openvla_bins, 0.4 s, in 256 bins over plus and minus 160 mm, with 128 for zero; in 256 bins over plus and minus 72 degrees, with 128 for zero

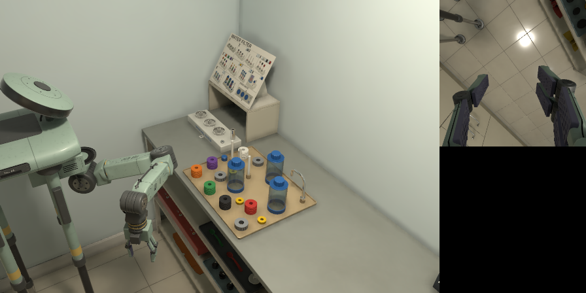R -273 377 1414, 0 82 58, 99 6 -8, 70. Base. Camera 1243, 0 -82 -57

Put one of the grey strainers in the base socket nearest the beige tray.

133 133 129 127 152 145 148 128 128 128
